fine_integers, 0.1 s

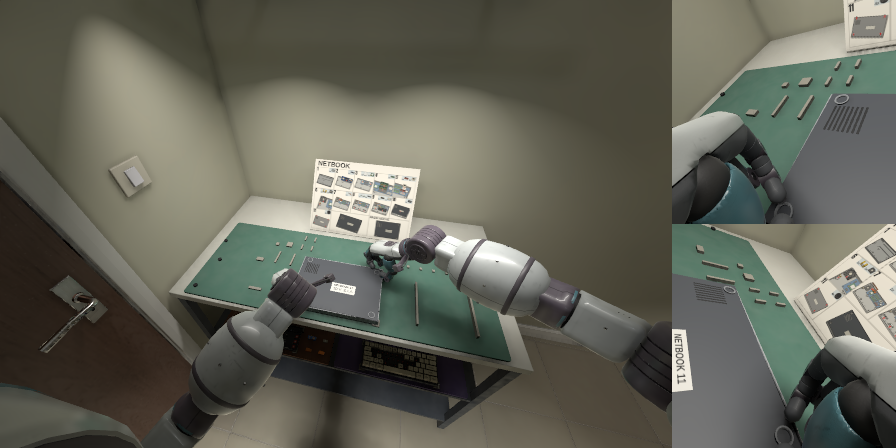R 687 -5 33, -4 6 -100, 67 74 1, 12, tips 24 35 134, 26 81 135, 9 55 93. L 519 245 35, 7 -4 -100, -65 -76 -2, 4, tips 24 -40 133, 27 -74 135, 8 -56 78. Base. Head 13 41. Camera 131 19 722, 74 17 -66, 22 -98 0
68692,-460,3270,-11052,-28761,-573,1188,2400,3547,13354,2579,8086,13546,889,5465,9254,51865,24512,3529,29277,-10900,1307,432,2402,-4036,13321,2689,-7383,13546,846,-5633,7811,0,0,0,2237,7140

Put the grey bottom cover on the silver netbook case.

68672,-462,3036,-11054,-28766,-576,1206,2408,3505,13391,2555,8026,13534,887,5465,9266,51858,24503,3590,29273,-10913,1318,0,2417,-4518,13125,2696,-6966,13338,849,-5635,7801,-6,-9,-1,2226,7143
